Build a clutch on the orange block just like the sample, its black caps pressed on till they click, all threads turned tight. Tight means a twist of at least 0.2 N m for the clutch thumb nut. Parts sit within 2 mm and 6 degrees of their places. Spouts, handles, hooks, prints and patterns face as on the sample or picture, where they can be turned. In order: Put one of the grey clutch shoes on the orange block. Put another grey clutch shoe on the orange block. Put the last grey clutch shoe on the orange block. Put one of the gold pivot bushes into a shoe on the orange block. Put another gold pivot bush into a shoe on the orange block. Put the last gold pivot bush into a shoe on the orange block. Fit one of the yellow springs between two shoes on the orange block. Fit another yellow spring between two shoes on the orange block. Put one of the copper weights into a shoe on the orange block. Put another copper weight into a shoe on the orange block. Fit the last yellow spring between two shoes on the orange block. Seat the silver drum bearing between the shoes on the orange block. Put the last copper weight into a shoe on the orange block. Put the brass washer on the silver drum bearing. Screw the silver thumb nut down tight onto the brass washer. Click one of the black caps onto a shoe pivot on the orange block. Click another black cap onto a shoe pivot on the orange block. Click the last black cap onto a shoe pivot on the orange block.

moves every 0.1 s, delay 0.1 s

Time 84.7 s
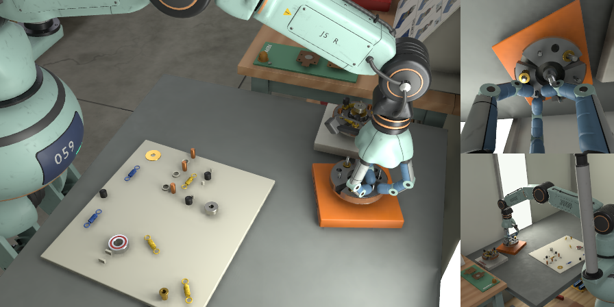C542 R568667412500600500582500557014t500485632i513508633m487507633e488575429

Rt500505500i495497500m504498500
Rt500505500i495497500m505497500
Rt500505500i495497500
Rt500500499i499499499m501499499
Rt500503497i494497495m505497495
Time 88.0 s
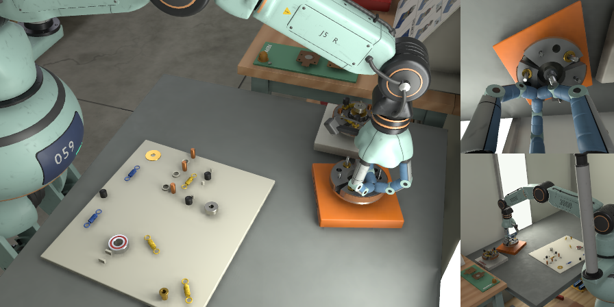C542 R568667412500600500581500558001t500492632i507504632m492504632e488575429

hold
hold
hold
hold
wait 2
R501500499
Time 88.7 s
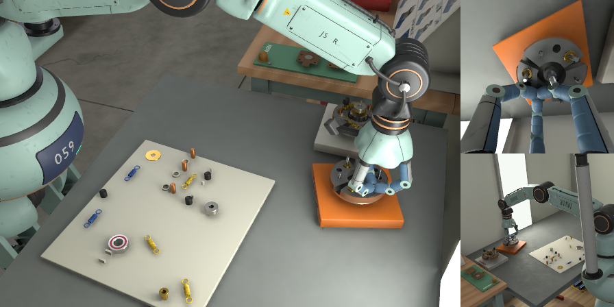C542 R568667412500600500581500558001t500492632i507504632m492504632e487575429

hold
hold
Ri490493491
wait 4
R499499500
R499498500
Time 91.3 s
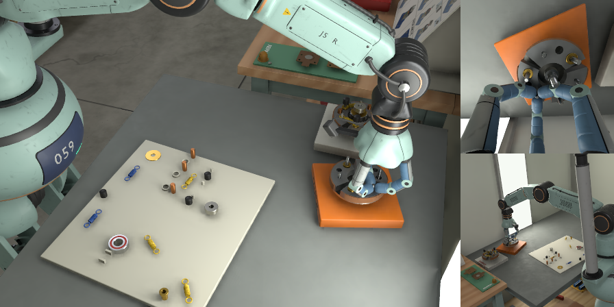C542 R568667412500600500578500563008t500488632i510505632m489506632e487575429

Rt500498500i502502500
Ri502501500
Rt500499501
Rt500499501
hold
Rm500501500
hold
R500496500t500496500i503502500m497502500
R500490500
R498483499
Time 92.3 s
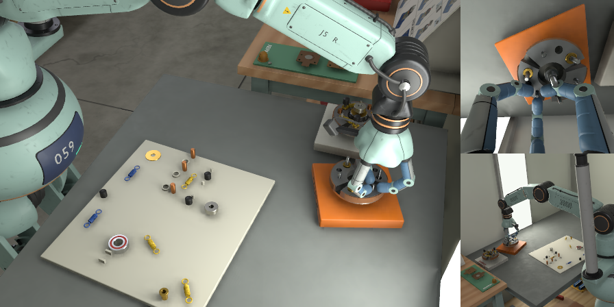C542 R568665412501600500578500563017t500483633i514508632m486508632e487573429

R495477497
R484478491500501501500
R469485484500503501500
R459491479500506500500
R454495476500510500500
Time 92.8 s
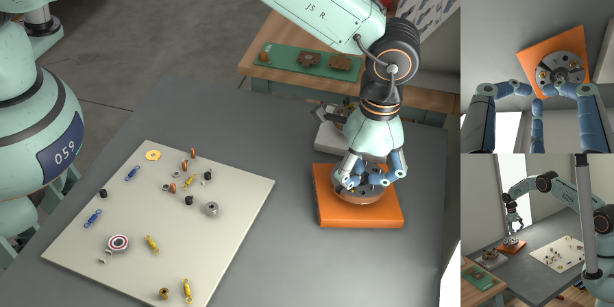C542 R556656406500600500581500559019t500482632i515509632m485509632e480556426

R453497476500512500500
R453499476500513501500
R452500475500514501500
R453501475500514501500
R453502476500515501500
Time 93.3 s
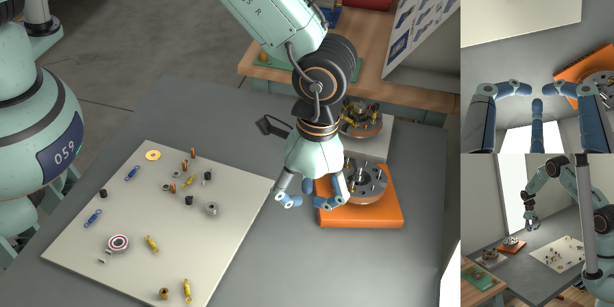C542 R530656392501600500593499537019t500482633i515509632m485509632e468539419

R454503476500514501500
R453503475500514500500
R453505475500514500500
R453507475500515501500
R453508476500514501500
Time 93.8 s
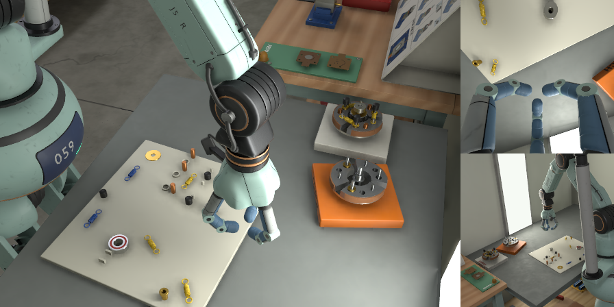C542 R505658378501600500599499511019t500482632i515509632m485509632e457532412

R454510476500514501500
R456512477500514500500
R461514480499514500500
R467516483499513501500
R475517487500511501500
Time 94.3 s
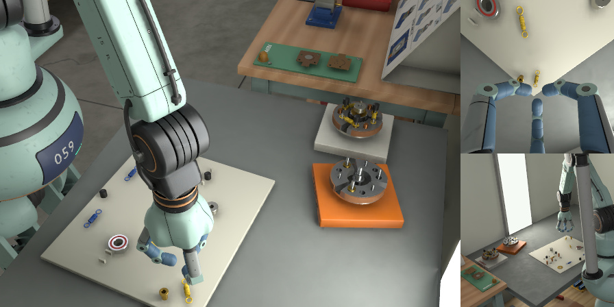C542 R483665366501600500599499485019t500482633i515509632m485509632e450531403

R483518491500508500500
R490517495500504500500
R496514498
R499509499499501500500
hold
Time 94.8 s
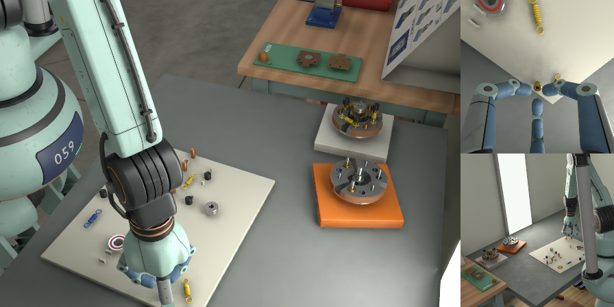C542 R478673363500600500597499477019t500482633i515509632m485509632e450536398

R500501501500500500500
hold
R500500500
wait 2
R500503500
R501507500
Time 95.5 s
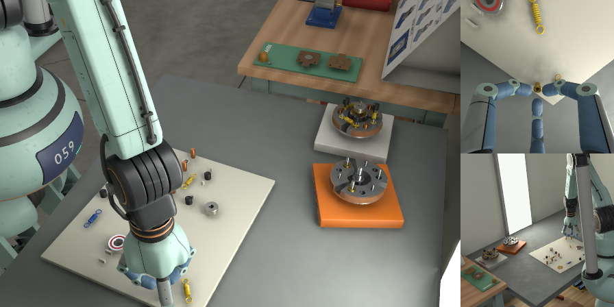C542 R478674363500600500597499477019t500482633i515509632m485509632e451536397

R501509500
R500509500
R500507500
R500505500
hold
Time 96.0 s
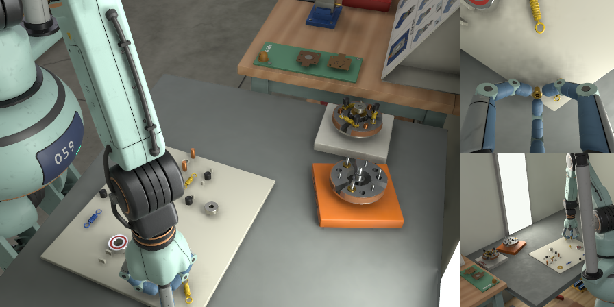C542 R478678363500600500597500477019t500482632i515509632m485509632e452539396

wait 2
Rt500505500i496498500m504498500
hold
Rt500505500i496498500m504498500
Rt500504500i496497500m504498500
Rt500500499i499499499m501499499
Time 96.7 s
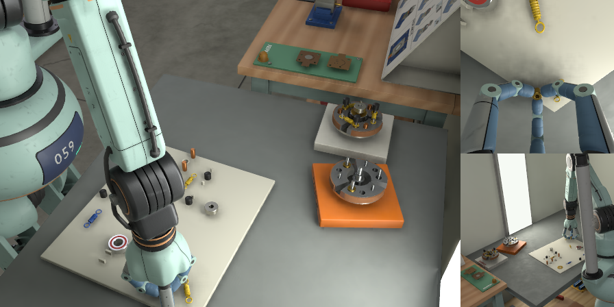C542 R478678363500600500597499477012t500486633i512507633m488507633e452539396

Rt500500499i498499498m502498498
hold
Rm501499499
hold
hold
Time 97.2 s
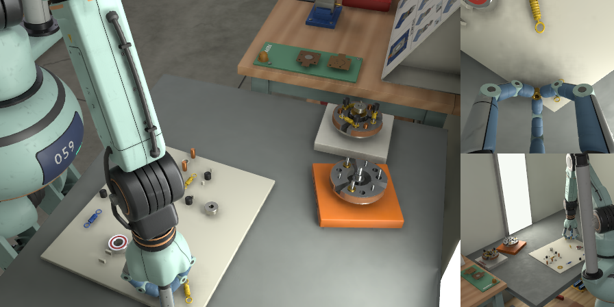C542 R478678363500600500597499477011t500486633i511507632m488507632e452539396

R500493500
R500485500
R502476502
R507470505500499501500
R520469512500497501500
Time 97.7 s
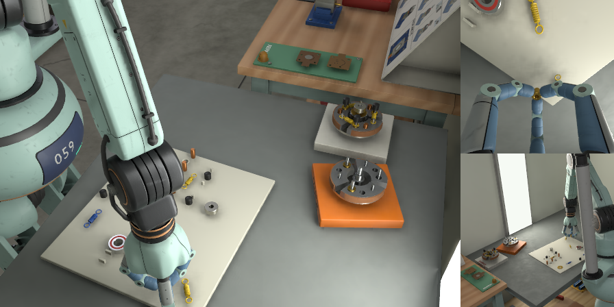C542 R479670364501600500597499477012t500486633i511507632m488507632e449533400

R533473519500495500500
R543479524500493500500
R547484526500491500500
R547488527501489500500t500502499i500499500
R548490527501488500500
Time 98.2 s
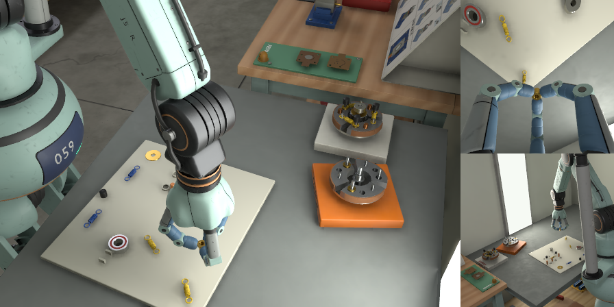C542 R499658375500600499599500489012t500486633i511507632m488507632e455530412

R548493527500488499500
R548495528500489499500
R549495528501489499500
R549496528501488500500
R548498527500488500500
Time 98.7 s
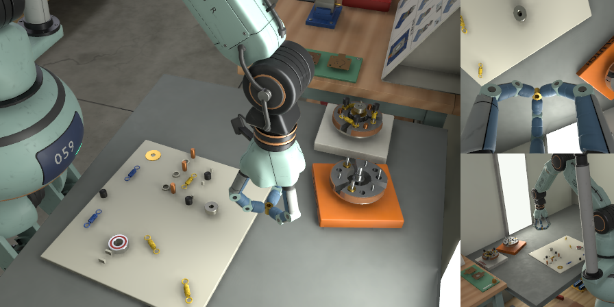C542 R525654391500600500599500511012t500486632i512507633m488507632e466537420

R548499527500489499500
R548499528500489499500
R548500528500488499500
R548502527500488499500
R547503527500489499500
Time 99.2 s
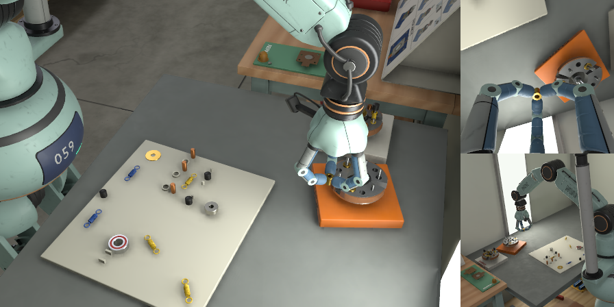C542 R550654407500600500594500533012t500486632i512507633m488507632e479551428

R542504524500490499500
R536504520500491499500
R529505516500493499500
R522507513501495499500
R513509507
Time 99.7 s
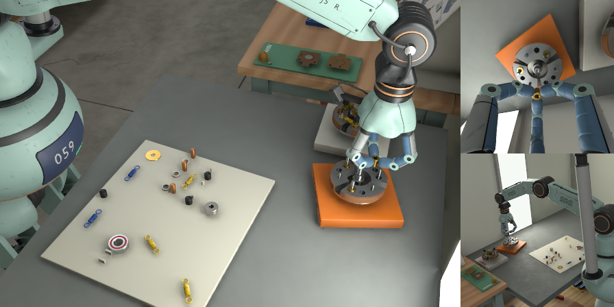C542 R570656419500600500588500548012t500486632i512507633m488507632e488572433

R505510502500500500500
R501507500t500501499i498499499
hold
R500500500500500499500
hold
